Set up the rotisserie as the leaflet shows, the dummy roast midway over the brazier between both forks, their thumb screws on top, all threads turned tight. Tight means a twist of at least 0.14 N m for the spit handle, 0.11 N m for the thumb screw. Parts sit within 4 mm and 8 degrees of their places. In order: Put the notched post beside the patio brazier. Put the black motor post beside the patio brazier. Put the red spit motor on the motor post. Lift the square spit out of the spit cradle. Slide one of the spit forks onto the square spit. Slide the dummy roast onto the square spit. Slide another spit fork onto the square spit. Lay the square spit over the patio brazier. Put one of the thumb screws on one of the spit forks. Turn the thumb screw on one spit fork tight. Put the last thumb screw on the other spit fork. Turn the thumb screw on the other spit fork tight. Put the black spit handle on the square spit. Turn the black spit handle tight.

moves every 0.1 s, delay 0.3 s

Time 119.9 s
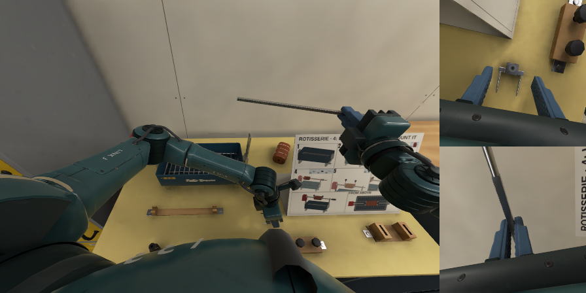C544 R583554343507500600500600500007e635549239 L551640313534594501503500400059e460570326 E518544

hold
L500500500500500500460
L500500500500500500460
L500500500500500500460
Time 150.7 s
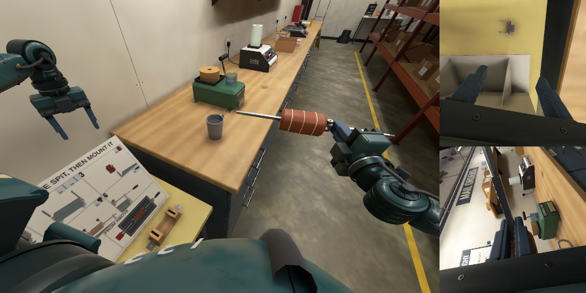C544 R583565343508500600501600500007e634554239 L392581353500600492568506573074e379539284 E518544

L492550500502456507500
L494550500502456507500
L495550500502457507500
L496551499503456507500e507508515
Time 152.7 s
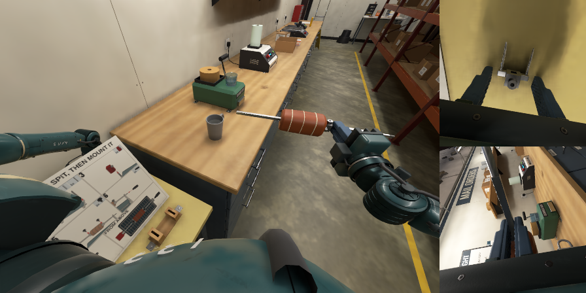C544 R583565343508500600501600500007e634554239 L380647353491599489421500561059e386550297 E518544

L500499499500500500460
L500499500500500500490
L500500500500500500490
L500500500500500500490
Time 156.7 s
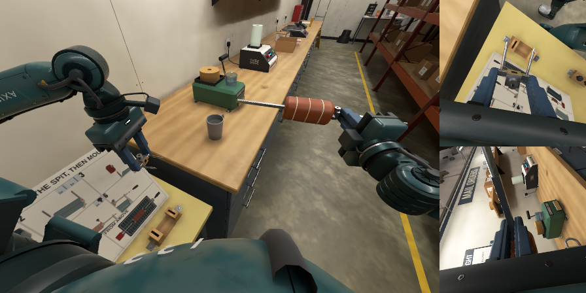C544 R583555343508500600500600500007e635550239 L456578319513599496478499402043e382538291 E518544

hold
B499500501
B498500507
B496501517
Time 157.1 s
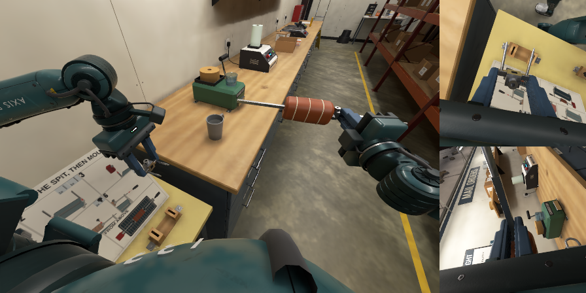C544 R583555343508500600500600500007e635550239 L458579318514599496470500404043e382538292 E518544

B493501530
B490502542
B487502553
B485502561
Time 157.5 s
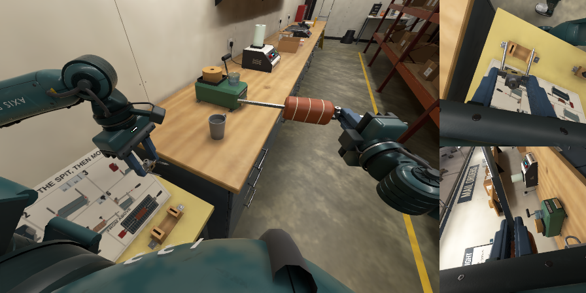C544 R583555343508500600500600500007e634550240 L458579318514599496471500404043e381538290 E518544

B483502569
B482502573
B481502576
B481502577
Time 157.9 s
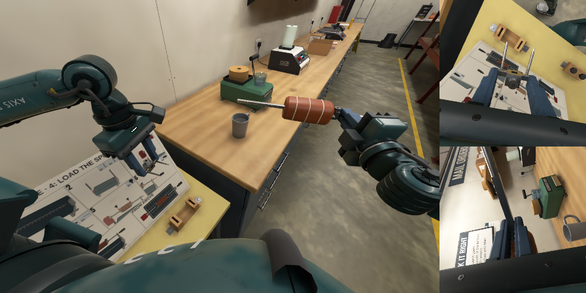C544 R583555343508500600500600500007e634550241 L458579318514599496471500404043e380538288 E518544

B481502576
B482502572
B484502566
B486502558
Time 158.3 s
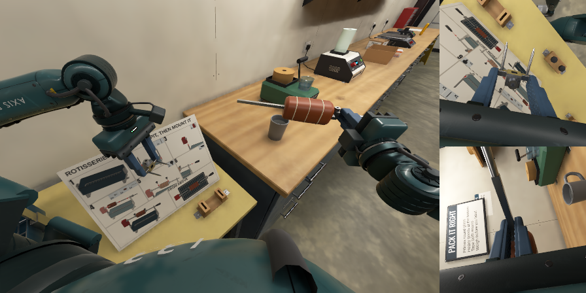C544 R583555343508500600500600500007e635550239 L458579318514599496471500404043e382538292 E518544

B488502549
B491501537
B494501525
B497500514
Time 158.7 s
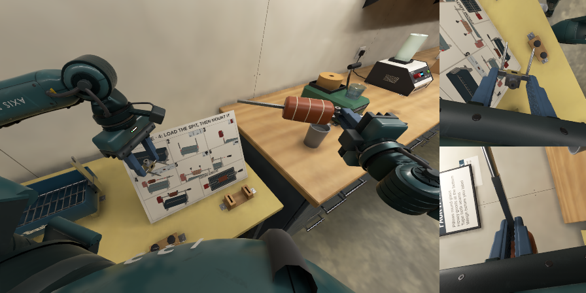C544 R583555343508500600500600500007e635550239 L458579318514599496471500404043e382538292 E518544

B499501507
B500503512
B499506524
B498508537
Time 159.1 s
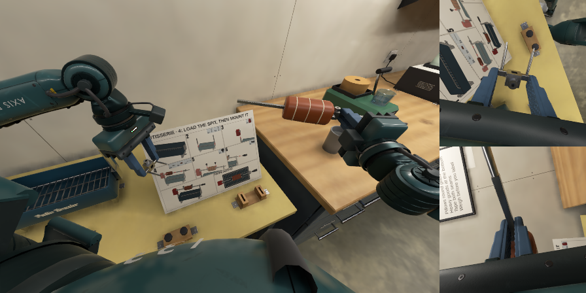C544 R583555343508500600500600500007e635550239 L458579318514599496471500404043e382538292 E518544

L499500500 B496511549
B495513558
B495515566
B495515571
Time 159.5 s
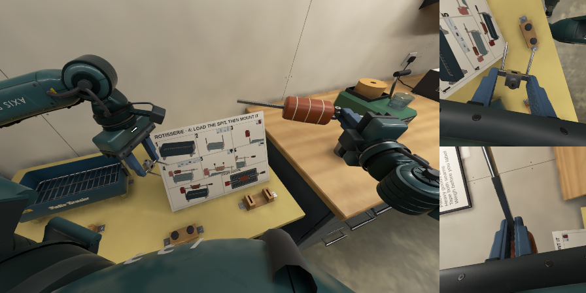C544 R583555343508500600500600500007e635550239 L458579318514599496471500404043e382538292 E518544

B495516575
B494517577
B494517576
B494516574
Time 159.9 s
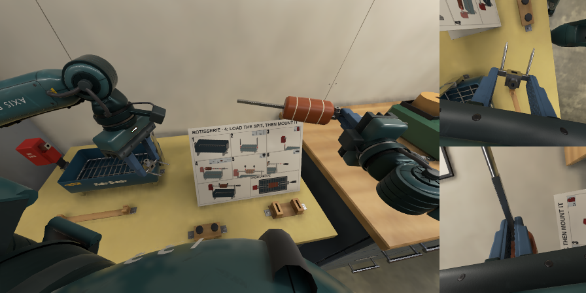C544 R583555343508500600500600500007e635550239 L458579318514599496471500404043e382538292 E518544

B495515570
B496514564
B496512555
B497510545
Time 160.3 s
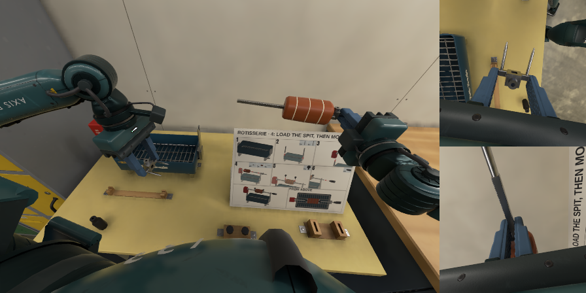C544 R583555343508500600500600500007e635550239 L459579318514599496471500404043e383538292 E518544

B498507533
B499505522
R501499500 B499502510
hold
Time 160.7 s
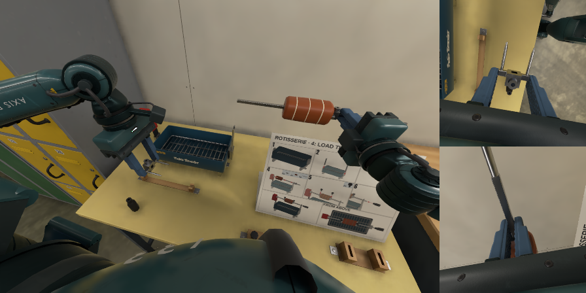C544 R583555343508500600500600500007e635550239 L459579318514599496471500404043e383538292 E518544

hold
hold
hold
hold
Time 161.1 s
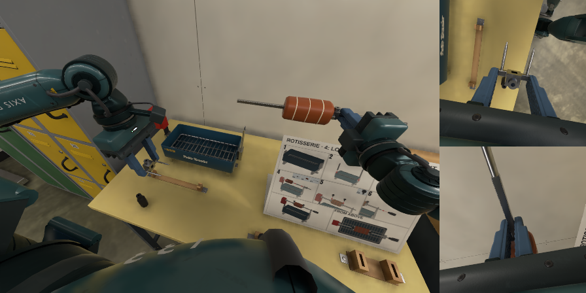C544 R583555343508500600500600500007e635550239 L459579318514599496471500404043e383538292 E518544

hold
R500517500 L518492510
R499533500 L537485520
R500527501 L545483525
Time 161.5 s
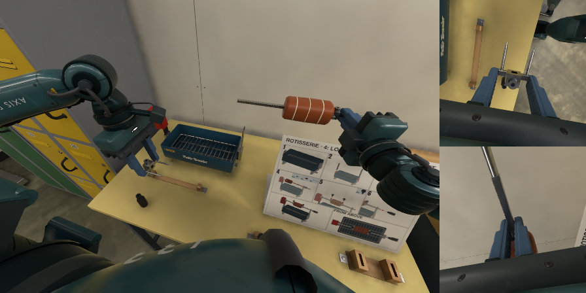C544 R583555343508500600500600500007e635550239 L459579318514599496471500404043e382538292 E518544

L545483525
L543482524
R499498498 L544482524
L544483524e542487527
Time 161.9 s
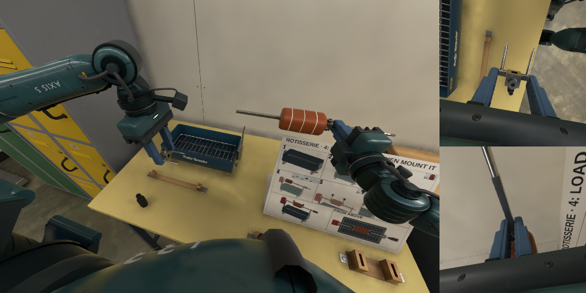C544 R583565343508500600500600500007e634555239 L471574325514599495470499404043e393537307 E518544

L544483524
R500499500 L543483524501499500500
L540484522
L526489514
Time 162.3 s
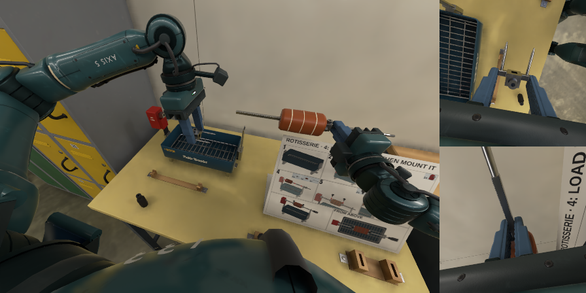C544 R583564343508500600501600500007e634554239 L490567336514599495471499404043e412534322 E518544

hold
hold
L498500500
L501500504
